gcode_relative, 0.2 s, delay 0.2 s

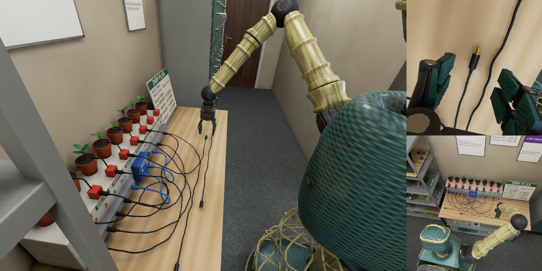R 610 -438 64, 0 0 -100, -100 -5 0, 63. Base. Camera 488 494 652, 13 -82 -55, -98 -17 3

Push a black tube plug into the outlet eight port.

G91 G1 X0.9 Y1.5 Z-14.9 A0.1 B0.1 C-0.4 S23.4
